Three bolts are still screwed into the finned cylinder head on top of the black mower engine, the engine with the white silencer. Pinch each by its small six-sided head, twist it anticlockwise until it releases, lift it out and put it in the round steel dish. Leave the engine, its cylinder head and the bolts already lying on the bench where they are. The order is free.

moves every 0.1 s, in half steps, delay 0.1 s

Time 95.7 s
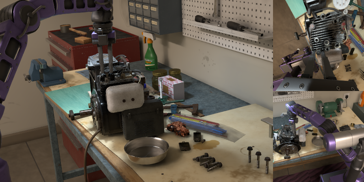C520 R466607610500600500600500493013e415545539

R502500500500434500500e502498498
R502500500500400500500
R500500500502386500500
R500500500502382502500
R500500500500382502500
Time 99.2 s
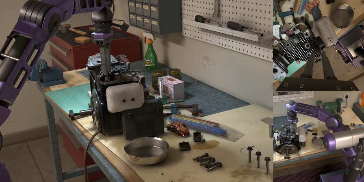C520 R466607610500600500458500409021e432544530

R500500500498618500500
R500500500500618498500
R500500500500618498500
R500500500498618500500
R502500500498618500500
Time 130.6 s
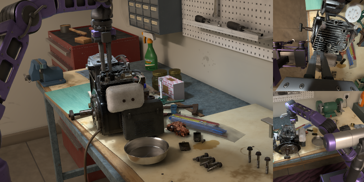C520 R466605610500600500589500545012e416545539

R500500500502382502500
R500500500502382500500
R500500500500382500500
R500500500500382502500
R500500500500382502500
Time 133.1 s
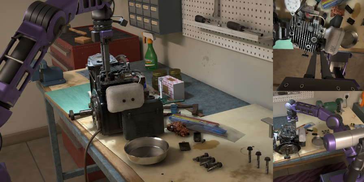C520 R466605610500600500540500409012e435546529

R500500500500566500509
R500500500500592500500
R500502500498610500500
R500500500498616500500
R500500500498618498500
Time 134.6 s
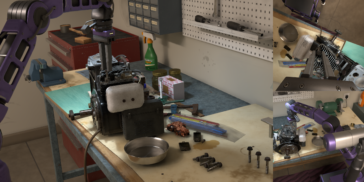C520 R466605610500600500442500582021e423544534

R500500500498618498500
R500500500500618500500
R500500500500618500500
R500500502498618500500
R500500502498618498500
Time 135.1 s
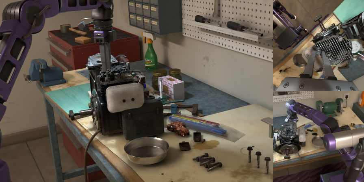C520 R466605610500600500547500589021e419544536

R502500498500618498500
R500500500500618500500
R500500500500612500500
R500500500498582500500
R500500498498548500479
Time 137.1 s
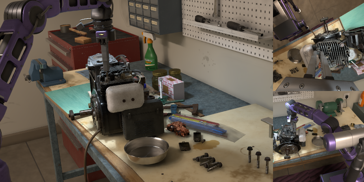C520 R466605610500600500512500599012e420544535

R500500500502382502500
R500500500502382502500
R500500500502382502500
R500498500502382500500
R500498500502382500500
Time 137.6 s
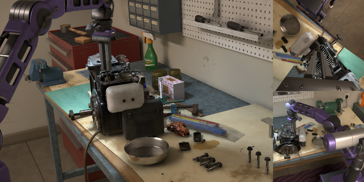C520 R466605610500600500411500546012e425544533

R500498500502382500500
R500498500500382502500
R500498500500382502500e510506497
R500498500502382502500
R500498500502382500500
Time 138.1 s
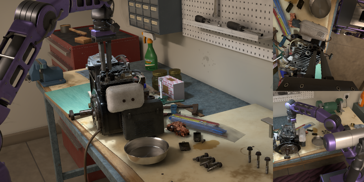C520 R466604610500600500419500442012e429544531

R500496500502382500500
R500496500502382502500
R500494500502384502500
R500494500502398500500
R500492500502420500500
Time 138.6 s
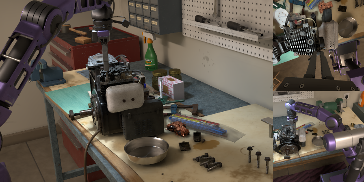C520 R466604610500600499513499401012e433545530

R500492500502454500500
R500492500502484500500
hold
hold
R500492500500532500510
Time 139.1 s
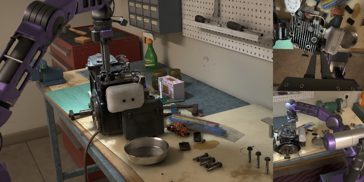C520 R466604610500600499540499409012e434546529

R500492500500566500509
R498498498500594500500
R500506500498610500500
R500504500498616500500
R500504500498616500500
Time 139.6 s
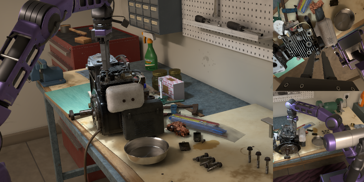C520 R466604610500600500467500405021e432545530

R500502498498618498500
R500502500498618500500
R500500500498618500500
R502502500498618500500
R498502500498618498500
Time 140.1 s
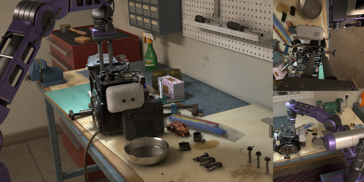C520 R466604610500600500401500486021e428544532

R500500500498618498500
R500500500500618500500
R500502500500618500500
R500502498498618500500
R500502500498618500500
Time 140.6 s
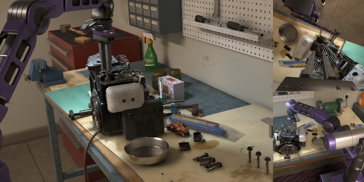C520 R466604610500600500442500582021e423543534

R502502500498618500500
R500500500498618498500
R500500500498618498500
R500500500500618498500
R500500500500618500500
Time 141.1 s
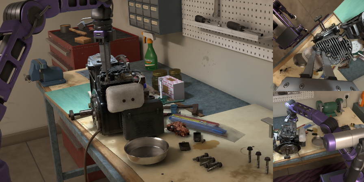C520 R466604610500600500547500588021e420544536

R498500500500616500500
R500500500498618498500
R500500500498612498500
R500500502500582500500
R502500500500548500479
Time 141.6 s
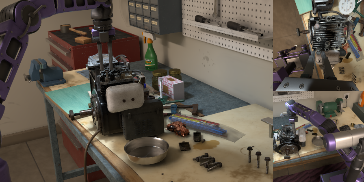C520 R466604610500600500600500504021e416545539

R500500500500522500500
hold
hold
R502500500500498498500
R502500500500486500500
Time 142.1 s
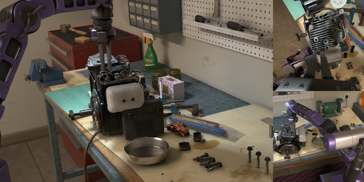C520 R466604610500600500599500489012e415545539

R502500500500468500500
R502500500500434500500
R502500500502400500500
R502500500502386500500
R500500500502382500500
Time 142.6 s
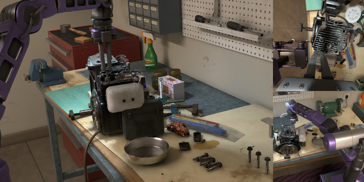C520 R466604610500600500589500545012e417545538

R500500500500382502500e510500495
R500500500500382502500
R500500500500382502500
R500500500502382502500
R500500500502382502500
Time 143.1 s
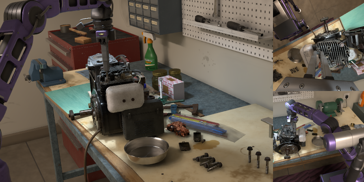C520 R466604610500600500500500600012e420544536

R500500500502382502500
R500500500502382500500
R500500500502382500500
R500500500502382500500
R500498500500382502500
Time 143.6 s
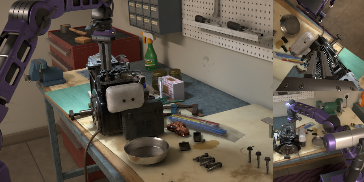C520 R466604610500600500411500546012e424544533

R500498498500382502500
R500498498502382502500
R500498498502382502500
R500498498502382500500
R500498498502382500500
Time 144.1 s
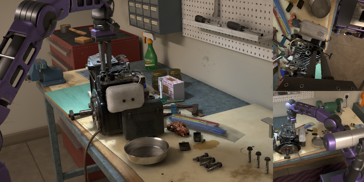C520 R466604610500600500419500442012e429544531

R500496500502382500500
R500496500502382500500
R500494500502384500500
R500494500502400502500
R500492500502420502500
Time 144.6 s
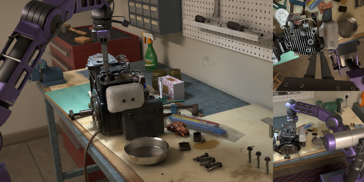C520 R466604610500600500513500401012e433545529

R500492500502454500500
R500492500502484500500
hold
hold
R500492500500532498510
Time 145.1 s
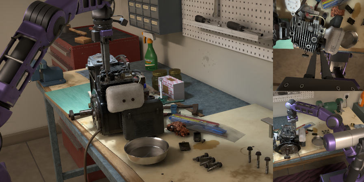C520 R466604610499600500540500409012e435546529

R500492500500566498509
R498500500498592500500
R500506500498610500500
R500504500498616500500
R500502498498618500500
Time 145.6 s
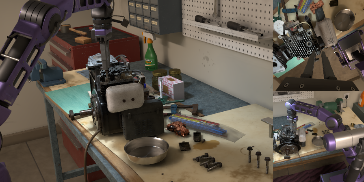C520 R466603610500600500467500405021e432545530

R502504500498618500500
R500502500498618500500
R500500500498618498500
R500500500498618498500
R500502500500618500500
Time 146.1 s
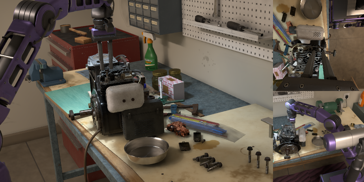C520 R466604610500600500401500486021e428544532

R502502500500618500500
R500502500498618500500
R500502500498618500500
R500502500498618500500
R498500500498618498500
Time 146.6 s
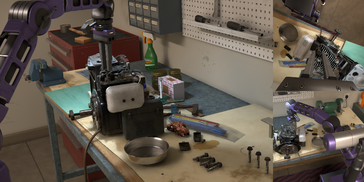C520 R466604610500600500442500582021e424544534

R500502500498618498500
R500500500500618500500
R500500500500618500500
R500500500498618500500e479504514
R500500500498618498500
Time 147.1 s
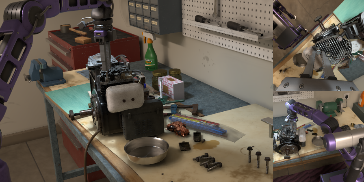C520 R466604610500600500546500589021e420544536

R500500500498618498500
R500500500500618498500
R500500500500612500500
R500500500500582500500
R500502500500548500479
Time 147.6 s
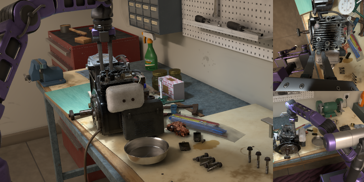C520 R466604610500600500600500504021e415545539

R500500500500522500500
hold
hold
R502500500500496498500
R502498500500486498500
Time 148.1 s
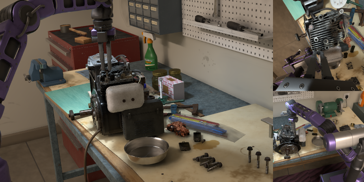C520 R466604610499600500599501489012e415545540

R502498500500470500500
R502498500500434500500
R502498500500400500500
R500498500502384500500
R500498500502382502500
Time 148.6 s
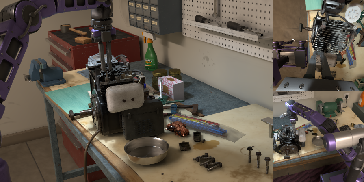C520 R466604610500600500589500545012e416545539

R500498500502382502500
R500498500500382502500
R500498500500382500500
R500498500502382502500
R500498500502382502500
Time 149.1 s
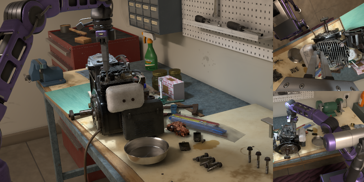C520 R466604610501600500501500600012e420544536

R500498500502382502500
R500498500502382500500
R500498500502382500500
R500498500502382500500
R500498500500382502500
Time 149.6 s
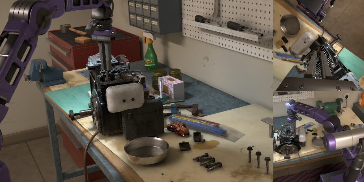C520 R466604610500600500411500546012e425543533

R500498500500382502500
R500500500502382500500
R498498500502382500500
R498498500502382500500
R500500500500382502500
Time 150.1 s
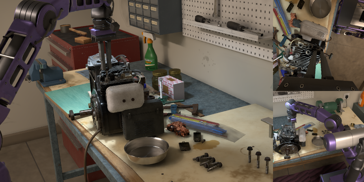C520 R466604610500600500419500442012e429544531

R500498498502382500500
R500498500502382500500
R500496500502386500500
R500498502502400502500
R500498500500420502500
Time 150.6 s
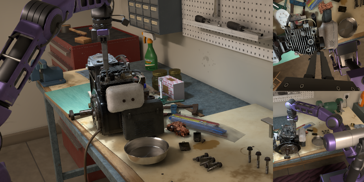C520 R466603610500600500512500401012e433545529

R500498500500452500500
hold
hold
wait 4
R500502500
hold
